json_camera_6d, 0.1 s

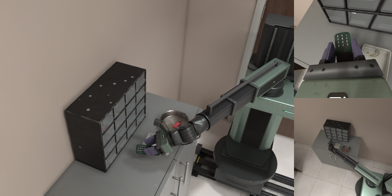R 5 213 1252, -88 37 29, 0 -62 78, 45. Base. Camera 1035, 1 -78 -63
{"arm": {"position": [0.005, 0.213, 1.252], "rotation": [-0.472, -0.690, -0.549, -0.003, -0.621, 0.783], "gripper": 0.045}, "base": [0.000, 0.000, 0.000]}

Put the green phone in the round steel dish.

{"arm": {"position": [0.037, 0.182, 1.293], "rotation": [-0.471, -0.700, -0.536, 0.032, -0.621, 0.783], "gripper": 0.035}, "base": [0.000, 0.000, 0.000]}
